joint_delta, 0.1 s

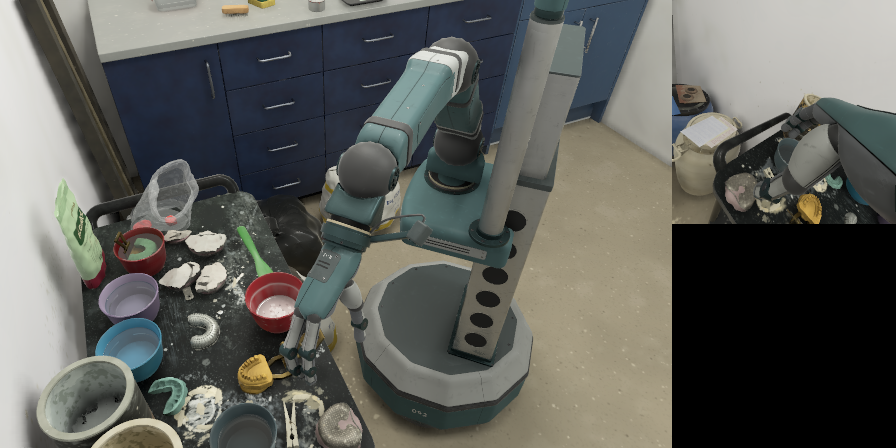R joints -85 30 64 38 24, 91 713 998, -22 23 -95, 40 91 13, 80, tips 15 0 124, 21 95 125, 4 94 125. Torso joints 406. Camera -53 1055 1563, 28 -68 -68, -93 -37 -1

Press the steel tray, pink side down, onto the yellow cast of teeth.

R493550485503511500t500499500i500500500m500500500
